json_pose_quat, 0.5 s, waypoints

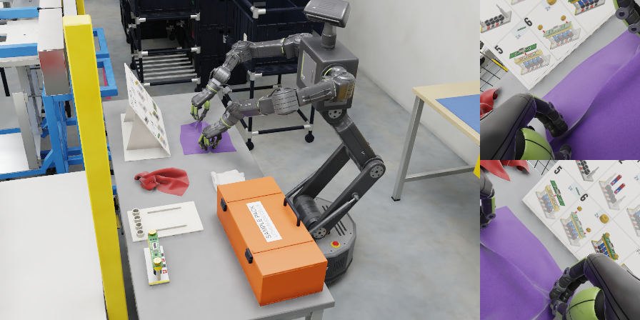R 568 -98 53, 4 1 -100, 98 21 4, 0, tips 16 45 122, 23 56 124, 6 55 124, -10 43 56, -22 42 51. L 560 91 13, 4 -2 -100, -99 14 -4, 18, tips 16 -36 121, 23 -69 124, 6 -68 123, -10 -40 62, -21 -39 56. Base. Camera 965 2027 1257, -22 -80 -55, -97 25 3
{"right": {"position": [0.568, -0.098, 0.053], "rotation": [0.013, 0.626, 0.779, 0.014], "gripper": 0.000, "thumb": [0.016, 0.045, 0.122], "index": [0.023, 0.056, 0.124], "middle": [0.006, 0.055, 0.124], "ring": [-0.010, 0.043, 0.056], "little": [-0.022, 0.042, 0.051]}, "left": {"position": [0.560, 0.091, 0.013], "rotation": [0.008, -0.655, 0.756, -0.019], "gripper": 0.018, "thumb": [0.016, -0.036, 0.121], "index": [0.023, -0.069, 0.124], "middle": [0.006, -0.068, 0.123], "ring": [-0.010, -0.040, 0.062], "little": [-0.021, -0.039, 0.056]}, "base": [0.000, 0.000, 0.000]}

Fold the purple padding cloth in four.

{"right": {"position": [0.568, -0.098, 0.054], "thumb": [0.017, 0.056, 0.117], "index": [0.022, 0.050, 0.122], "middle": [0.006, 0.049, 0.121], "ring": [-0.011, 0.043, 0.056], "little": [-0.021, 0.042, 0.051]}, "left": {"position": [0.559, 0.092, 0.009], "rotation": [0.009, -0.655, 0.755, -0.019], "gripper": 0.035, "thumb": [0.015, -0.020, 0.125], "index": [0.024, -0.070, 0.125], "middle": [0.006, -0.071, 0.125], "ring": [-0.010, -0.040, 0.066], "little": [-0.021, -0.039, 0.060]}}
